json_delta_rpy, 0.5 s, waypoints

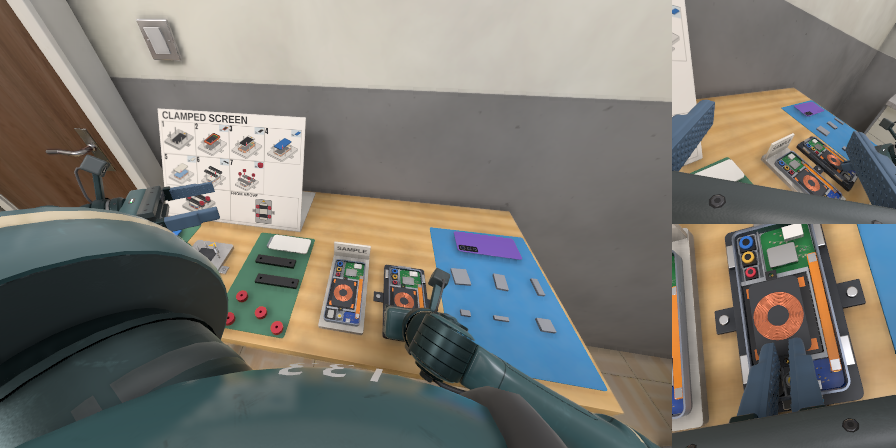R 372 48 36, 53 25 -81, 41 -91 -1, 10. L 258 431 250, 87 -49 -7, -48 -86 17, 110. Base. Camera 98 45 513, 61 40 -68, 55 -84 0

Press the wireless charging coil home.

{"right": {"position": {"x": 0.4, "y": -0.4, "z": -2.4}, "rotation": {"roll": 0.2, "pitch": 0.1, "yaw": -0.1}, "grip": 0.13}, "left": {"position": {"x": 0.0, "y": 0.1, "z": -0.1}}, "base": {"forward": 0.0, "left": -0.1, "turn_left": 0.0}}
